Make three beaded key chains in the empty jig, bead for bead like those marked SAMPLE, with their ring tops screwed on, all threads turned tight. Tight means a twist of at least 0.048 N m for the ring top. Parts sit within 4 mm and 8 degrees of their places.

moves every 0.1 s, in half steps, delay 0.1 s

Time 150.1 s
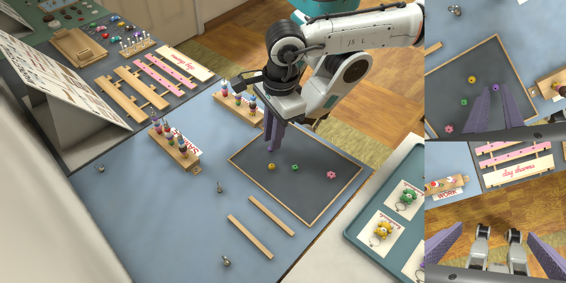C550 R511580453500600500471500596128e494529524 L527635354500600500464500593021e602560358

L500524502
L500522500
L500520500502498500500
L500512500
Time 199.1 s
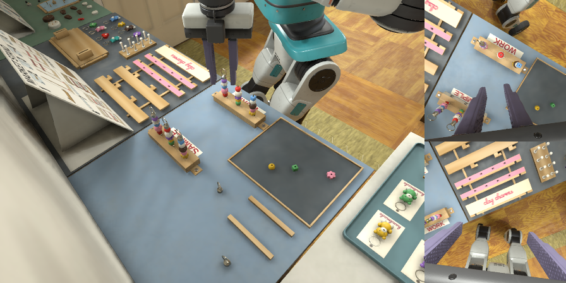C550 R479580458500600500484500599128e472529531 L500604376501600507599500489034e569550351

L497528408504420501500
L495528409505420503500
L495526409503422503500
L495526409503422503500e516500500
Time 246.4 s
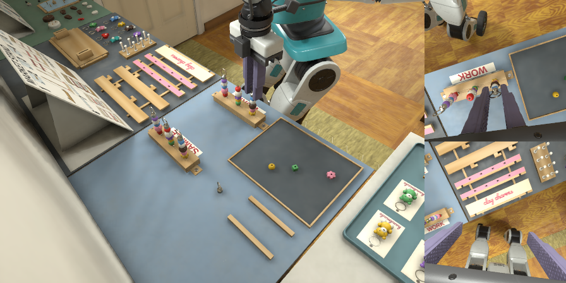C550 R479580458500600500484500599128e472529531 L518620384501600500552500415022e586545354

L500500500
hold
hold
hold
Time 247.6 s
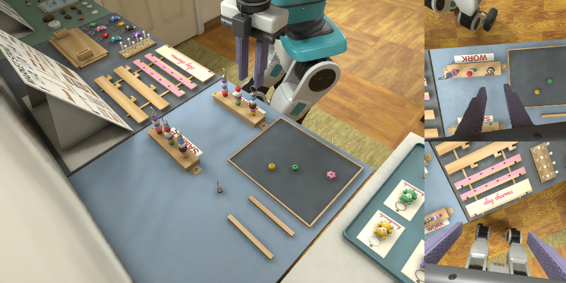C550 R479580458500600500484500599128e472529531 L515605376500600500581500442034e586545354

L479520452498418500500e493504497
L478526450498420500500e491506496
L476528448498420500500e487504497
L475528446498418500500
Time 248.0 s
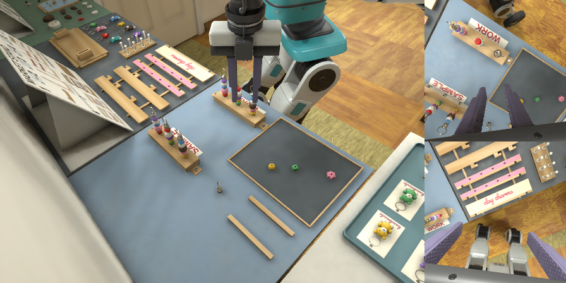C550 R479580458500600500484500599128e472529531 L510609366500600500600500493034e585546353

L477528446498418500500
L477526446498420500500
L477526446498420500500
L476528448498420500500
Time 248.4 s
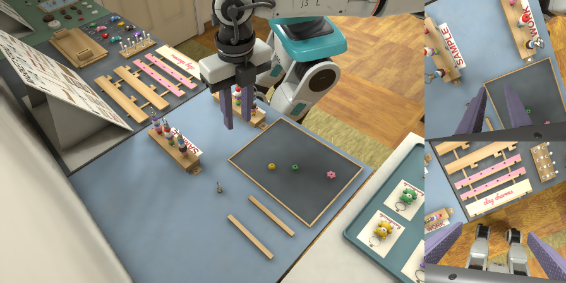C550 R479580458500600500484500599128e472529531 L505615354501600500585500552034e581547352

L478528448498418500500
L477528446498418500500
L477526446498420500500
L478526448498420500500
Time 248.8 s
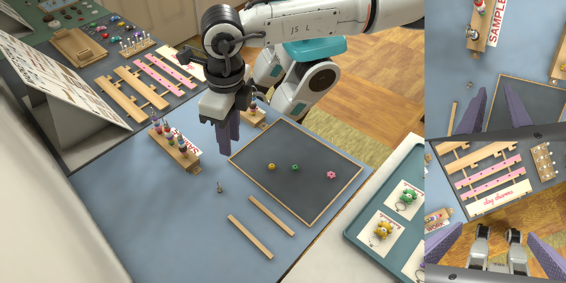C550 R479580458500600500484500599128e472529531 L500622342501600500538500592034e575549351

L478526448498420500500
L476526450498422500500
L480522457498436500500
L487516470498454500500
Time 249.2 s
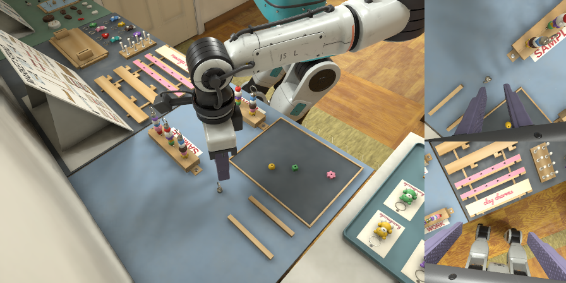C550 R479580458500600500484500599128e472529531 L495628330501600500475500597034e566554351

L494508481498472500500
L496504493
L500500498500498502500
L500500500
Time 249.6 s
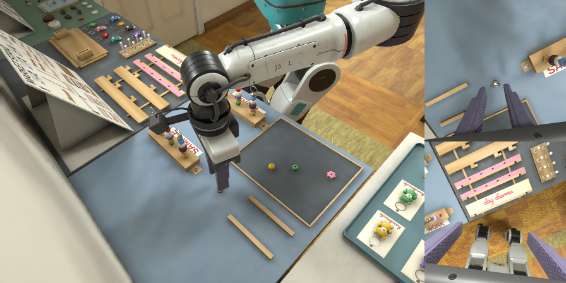C550 R479580458500600500484500599128e472529531 L494629328501600500463500593034e564555351

hold
L500510500
L500526500
L498536500500498500500
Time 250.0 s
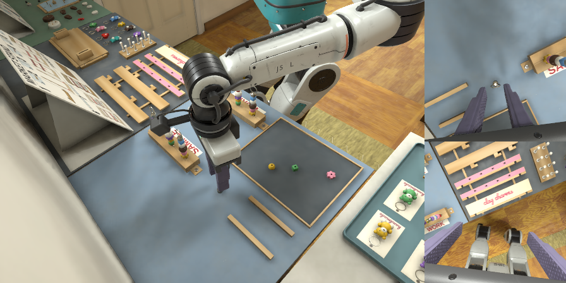C550 R479580458500600500484500599128e472529531 L494631327500600500462500593034e565555351

L498536500
L500530500
L500524500
L500516502
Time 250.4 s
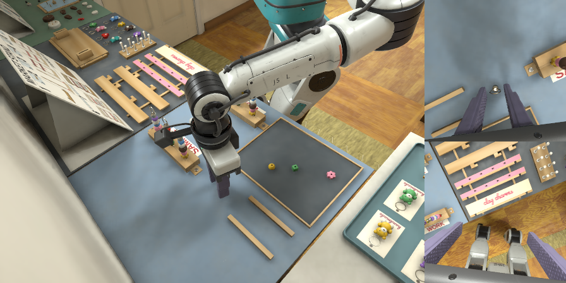C550 R479580458500600500484500599128e472529531 L494638327501600500462500592034e563556351

L500508500
L500502500498500500500
hold
L500500500500500500483
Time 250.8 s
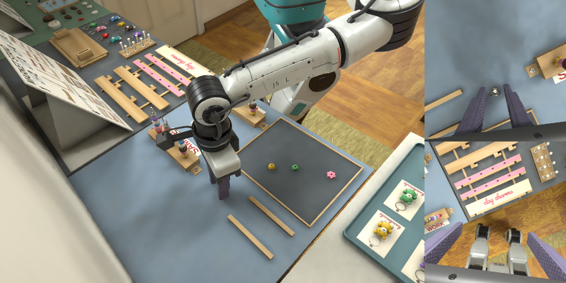C550 R479580458500600500484500599128e472529531 L493640328500600500462500592034e563557351

hold
L500500500
hold
hold
hold
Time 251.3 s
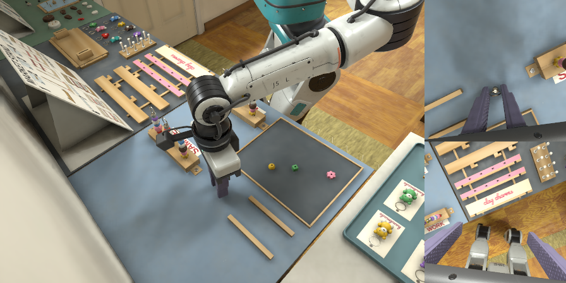C550 R479580458500600500484500599128e472529531 L493640328500600500462500592023e563557351

hold
L500500500500500500492
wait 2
L502480508
L505462521500498500500
L512452553500492500500
L517452584500486500500
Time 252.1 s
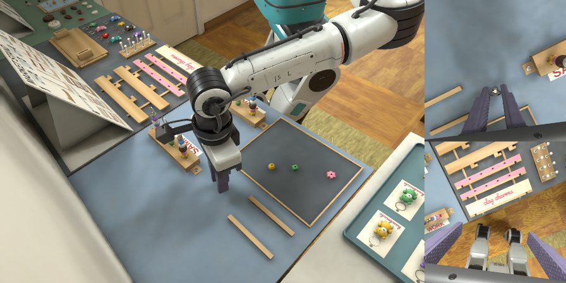C550 R479580458500600500484500599128e472529531 L494636330500600500461500592023e565555351

L522458604502482500500
L526462611502482500500
L526466613502482500500
L524466614504482499500
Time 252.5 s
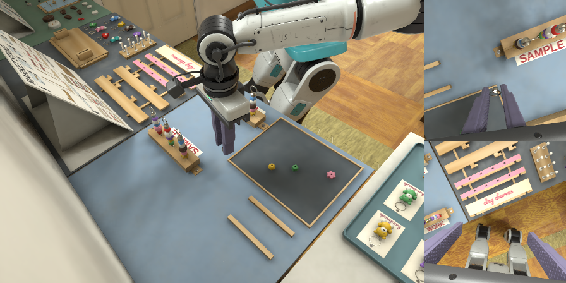C550 R479580458500600500484500599128e472529531 L499626351499600499450501587023e574550351

L524466614504482499500
L524466614502482498500
L523466610502482498500
L521470602502484500500
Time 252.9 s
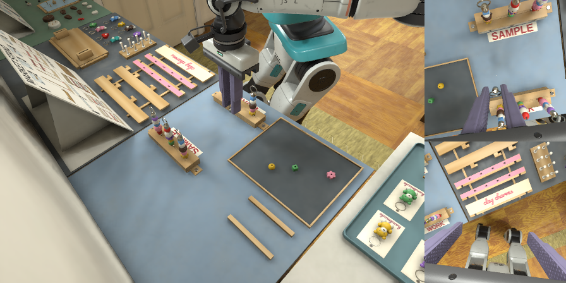C550 R479580458500600500484500599128e472529531 L504618375500600499439501579023e575549351

L518478578504488499500
L512484551502492500500
L504492526
L500498510
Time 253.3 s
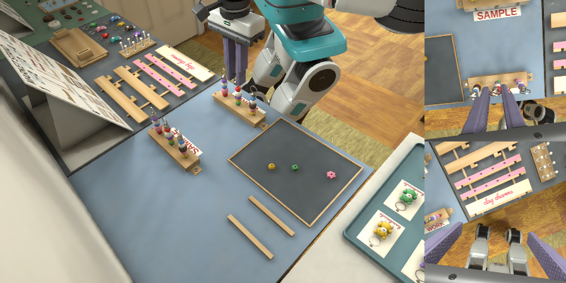C550 R479580458500600500484500599128e472529531 L508613392500600499432500573023e570551351

hold
hold
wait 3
L498500498
hold
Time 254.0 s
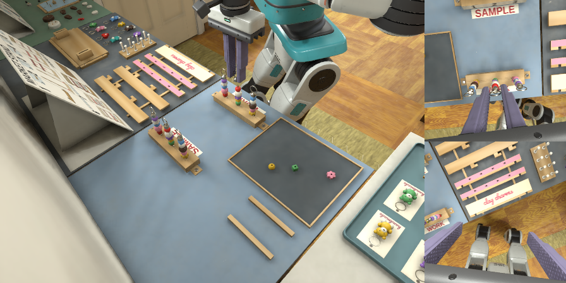C550 R479580458500600500484500599128e472529531 L508613394500600500431500573023e569551351

hold
hold
L505510503500498500500
L509518504
L507518503
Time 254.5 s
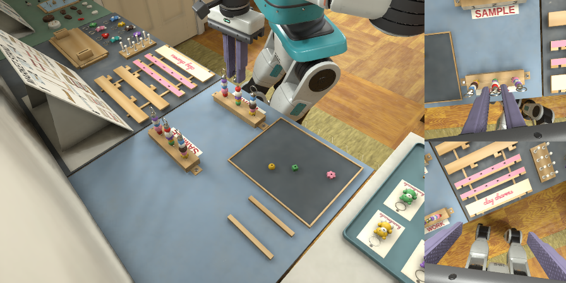C550 R479580458500600500484500599128e472529531 L508614394500600499431500572023e570551351

L502514502
L502512502
L500510500
L500504500
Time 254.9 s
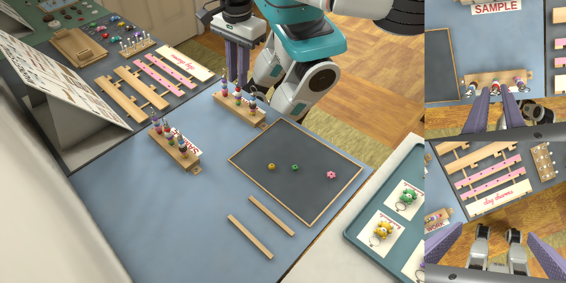C550 R479580458500600500484500599128e472529531 L509617394500600500431500572023e571551351

hold
hold
L500502500502546500500
L500502500502592500500
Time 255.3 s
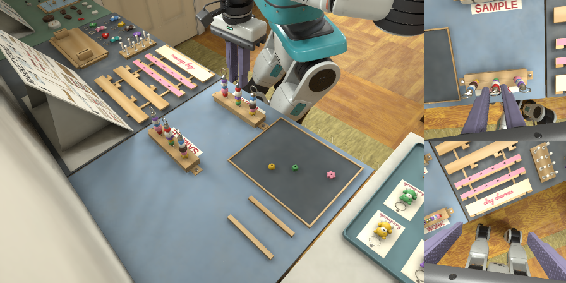C550 R479580458500600500484500599128e472529531 L509618394500600499434501575023e570551351

L498502500500608500500
L498502500500610500500
L500502500500612500500
L500502500500612500500
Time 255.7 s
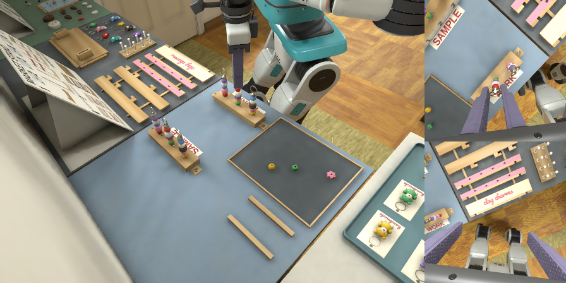C550 R479580458500600500484500599128e472529531 L509618394500600499511501599023e570551351

L500500500500610500500
L500500500500610500500
L500502500500610500500
L500500500500610500500
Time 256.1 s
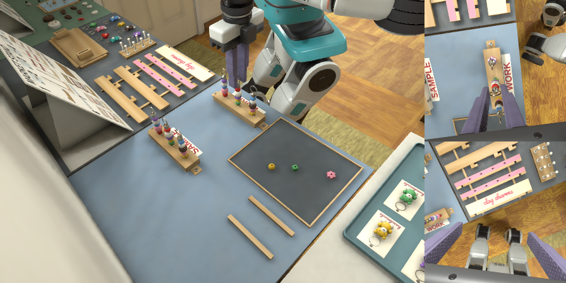C550 R479580458500600500484500599128e472529531 L509618394499600500582501558023e571551351

L500500500500610500500
L500500500500610500500
L500500500500612500500
L500500500500612500500
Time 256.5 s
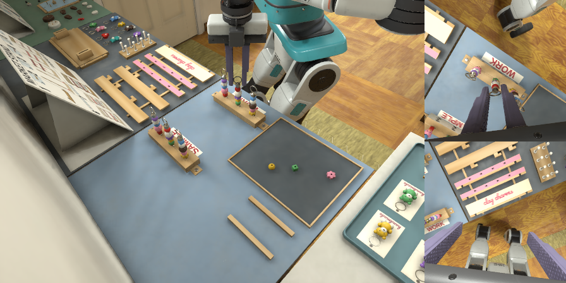C550 R479580458500600500484500599128e472529531 L509618394499600500597501478023e571551351

L502500500498610500500
L502500500498610500500
L500500500500610500500
L500500498500604500511
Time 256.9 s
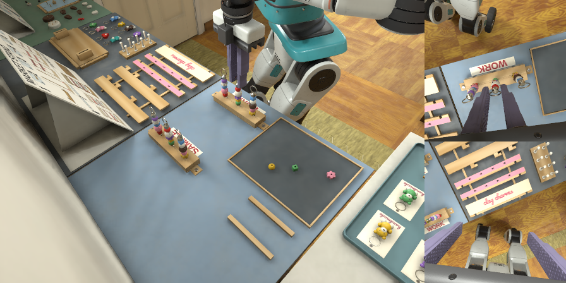C550 R479580458500600500484500599128e472529531 L509618394499600500548501412023e571551351

L500500498500564500500
L500500500500522500500
hold
L500500500498492500500
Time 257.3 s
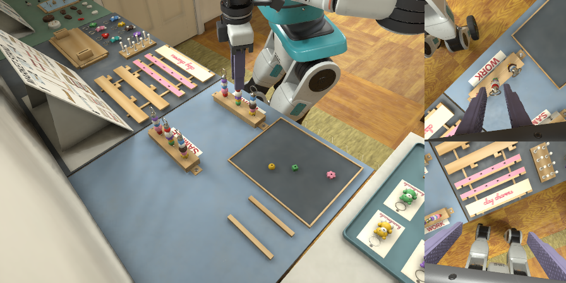C550 R479580458500600500484500599128e472529531 L509618394499600501510501401034e571551351

L500502500498452498500
L500502500500410500500
L500502500500392500500
L500502500500388500500
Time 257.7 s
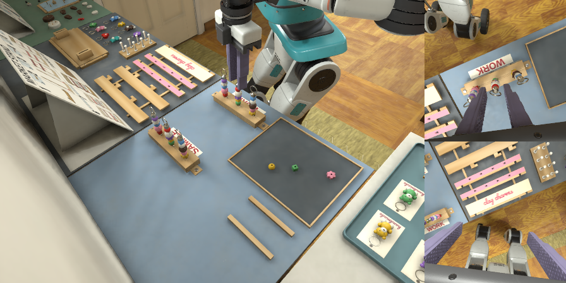C550 R479580458500600500484500599128e472529531 L509618394500600500562500422034e571551351

L500502500500388500500
L500500500500388500500
L500500500498388500500
L500502500500388500500
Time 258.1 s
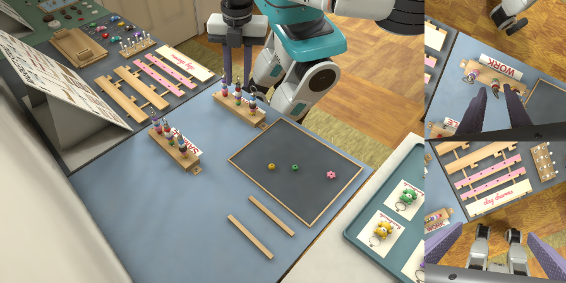C550 R479580458500600500484500599128e472529531 L509618394499600500599501485034e571551351

L500502500500388500500
L500502500500388498500
L500502500500388498500
L500502500500388500500
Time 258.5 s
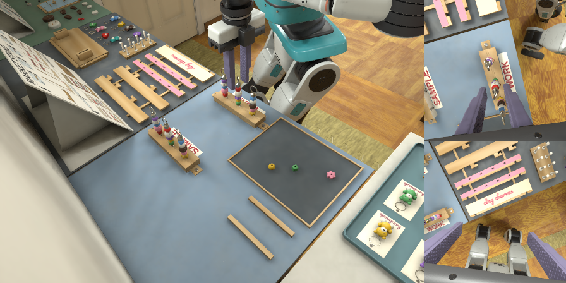C550 R479580458500600500484500599128e472529531 L509619394500600499576500565034e570552351

L500502500500388500500
L502502500500388500500
L500502500500388500500
L500500500500388500500
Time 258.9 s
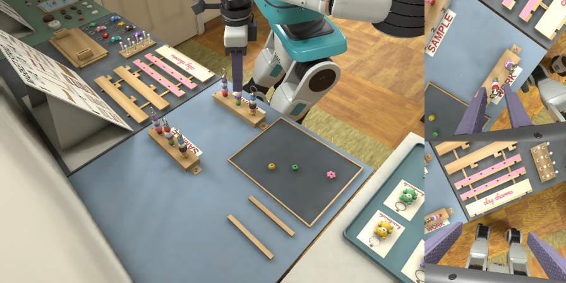C550 R479580458500600500484500599128e472529531 L509619394500600500501500600034e570552351

L500502500500388500500
L500502500500388500500
L500502500500388500500
L500500502500388500500
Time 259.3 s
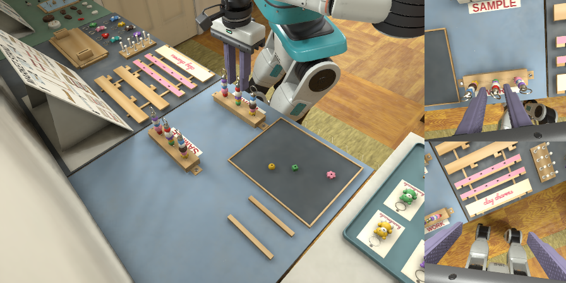C550 R479580458500600500484500599128e472529531 L509619394500600500425500566034e570552351

L500500500500388500500
L500502500500398502475
L500502500500436502500
hold
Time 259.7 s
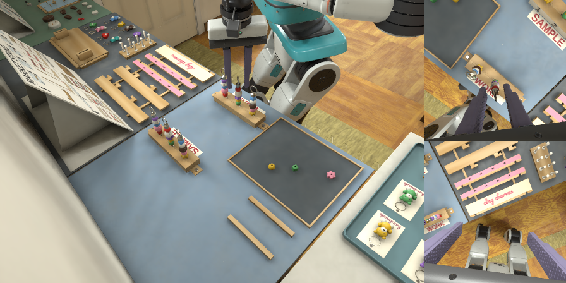C550 R479580458500600500484500599128e472529531 L509620394500600500400500494034e571551351

hold
L500500500
hold
hold
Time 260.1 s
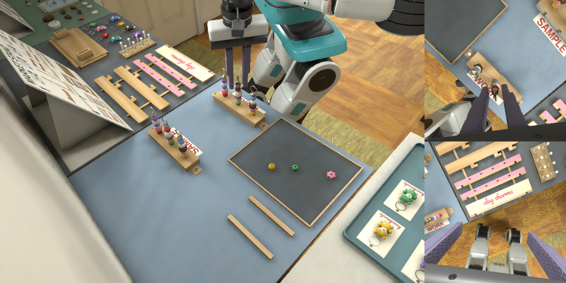C550 R479580458500600500484500599128e472529531 L509620394500600501400500491015e571551351

hold
hold
L500500500500500500495
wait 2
L500500500500546500504
L500500500500594500500
L500500500500610500500
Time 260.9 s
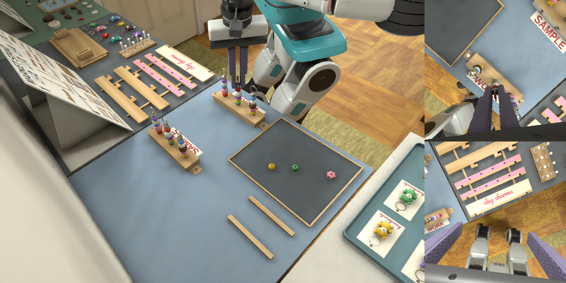C550 R479580458500600500484500599128e472529531 L509620394500600501400500505012e571551351

L500500500500612498500
L500500500500612498500
L500500500500610500500
L500500500500610500500
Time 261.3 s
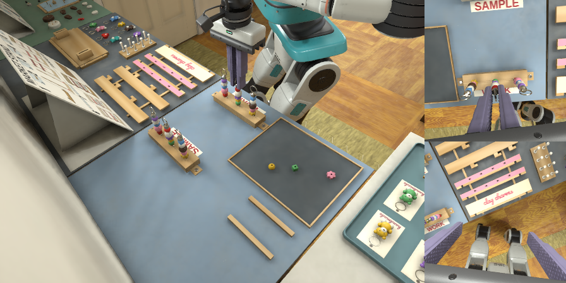C550 R479580458500600500484500599128e472529531 L509620394501600500438500578012e570552351

L500500500500612500500
L500500500500612500500
L500500498500612500500
L500500498500612500500
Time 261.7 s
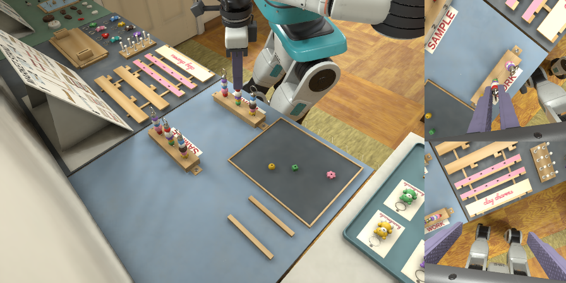C550 R479580458500600500484500599128e472529531 L509620394501600500517500598012e570552351

L500500500500612500500
L500500500500612500500
L500500500500612500500
L500500500500612502500
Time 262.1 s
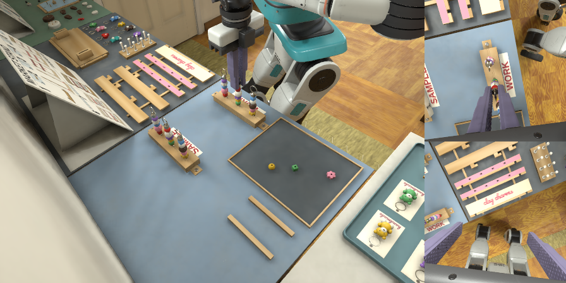C550 R479580458500600500484500599128e472529531 L509620394501600500586500551012e570553351

L500500500500612502500
L500500500500610500500
L498500500500610500500
L498500500500612500500
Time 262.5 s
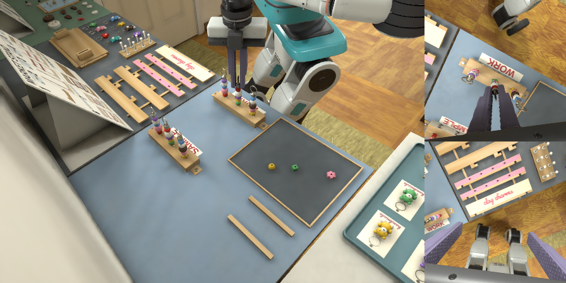C550 R479580458500600500484500599128e472529531 L509620394500600499595500469012e570552351

L500500500500612500500
L500500500500612502500
L500500500502604502522
L500500500500564500500
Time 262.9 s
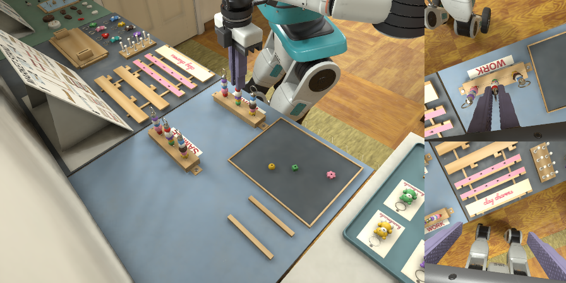C550 R479580458500600500484500599128e472529531 L509620394499600500530500405012e571551351

L500500500500522500500
hold
hold
hold
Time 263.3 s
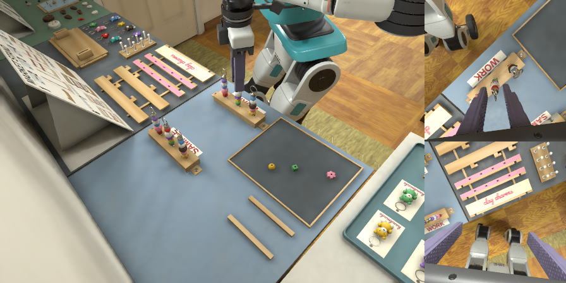C550 R479580458500600500484500599128e472529531 L509620394499600500511500401034e571551351

L500500500500492500500
L500500500500452500500
L500500500500410500500
L500500500500392500500
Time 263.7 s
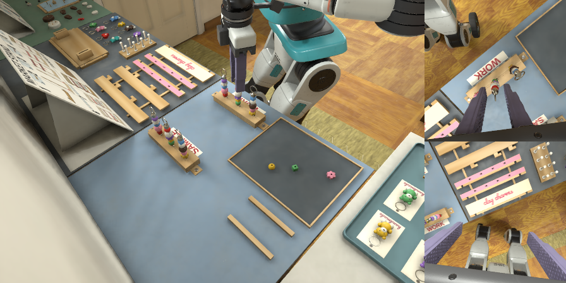C550 R479580458500600500484500599128e472529531 L509620394499600500527500404034e571551351

L500500500500388500500
L500500500500388500500
L500500500500388500500
L500500500500388500500
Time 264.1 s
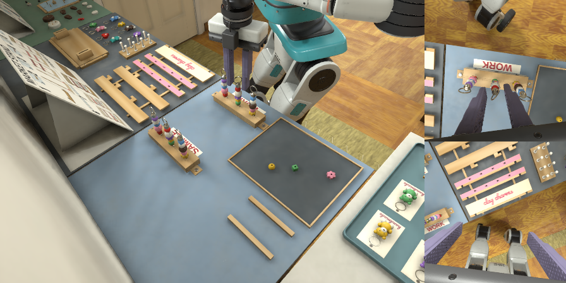C550 R479580458500600500484500599128e472529531 L509620394499600500590500456034e571552351

L500500500500388500500
L500500500500388500500
L500500500500388500500
L500500500500388500500
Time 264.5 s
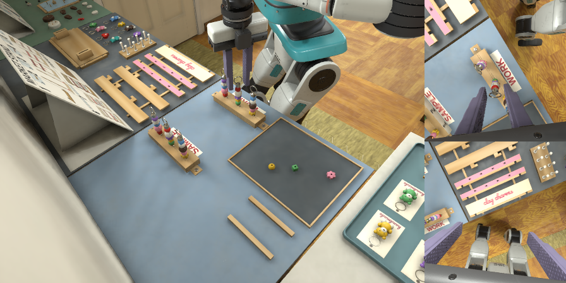C550 R479580458500600500484500599128e472529531 L509620394500600499592501539034e571552351

L500500500500388500500
L500500500500388500500
L500500500500388500500
L500500500500388500500
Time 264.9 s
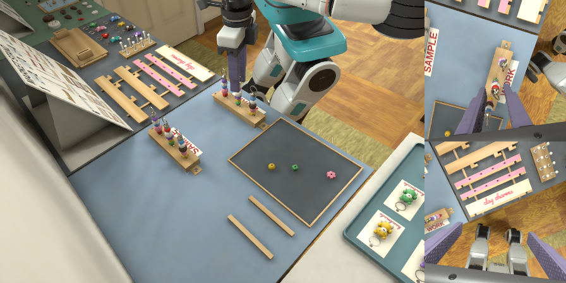C550 R479580458500600500484500599128e472529531 L509620394500600499531501595034e570552351

L500500500500388500500
L500500500500388500500
L500500500500388500500
L500500500500388500500
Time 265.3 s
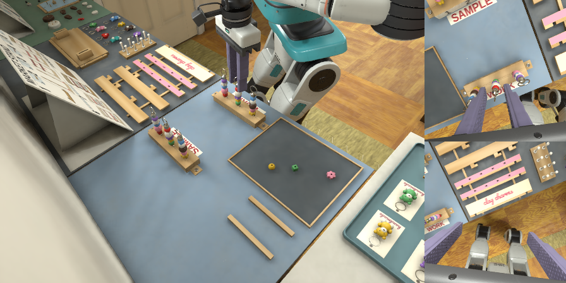C550 R479580458500600500484500599128e472529531 L509620394500600500439501580034e570553351

L500500500500388500500
L500500500500388500500
L500500500500396500483
L500500500500434500500
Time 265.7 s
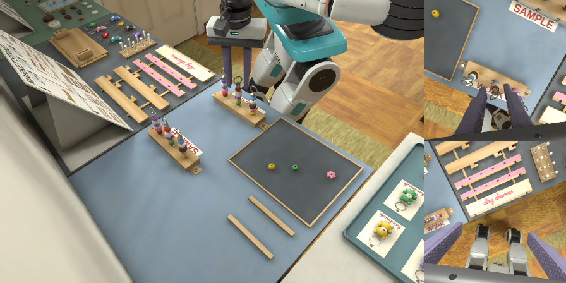C550 R479580458500600500484500599128e472529531 L509620394501600500401501517034e570553351

hold
hold
hold
hold
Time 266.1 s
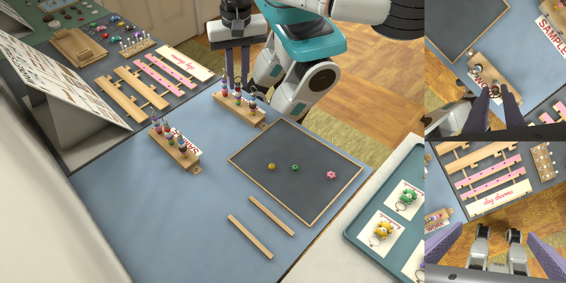C550 R479580458500600500484500599128e472529531 L509620394501600500401501488023e570553351

L500500500500500500492
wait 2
L500500500500548500500
L500500500500596500500
L500500500500610500500
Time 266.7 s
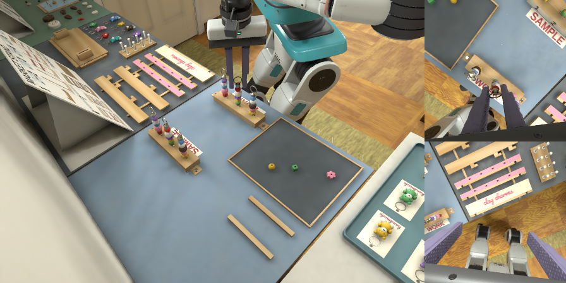C550 R479580458500600500484500599128e472529531 L509620394500600500401500513023e570553351

L500500500500612500500
L500500500500612500500
L500500500500612500500
L500500500500612500500
